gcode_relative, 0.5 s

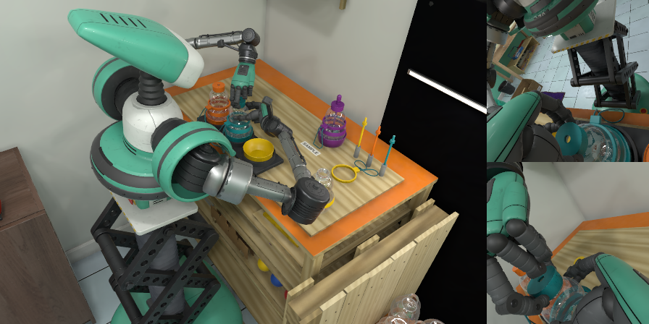R 409 132 1010, -46 82 -34, 87 49 0, 59, tips 15 12 125, 23 87 127, 6 86 125, -10 42 56, -22 42 51. L 403 142 1053, 1 -1 -100, 77 64 0, 37, tips 14 -18 124, 24 -69 125, 7 -71 125, -10 -43 56, -22 -42 51. Base. Camera -295 -858 1848, 44 61 -66, 82 -57 2

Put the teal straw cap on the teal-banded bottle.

T1 G91 G1 X0.0 Y0.0 Z0.0 A0.0 B0.0 C0.0 S44.4
T2 G91 G1 X-0.3 Y0.0 Z0.8 A0.0 B0.0 C0.0 S41.5
T2 M100 (thumb) -2.7 38.5 11.2
T2 M100 (index) 2.6 -21.2 5.6
T2 M100 (middle) 1.5 -18.7 6.6
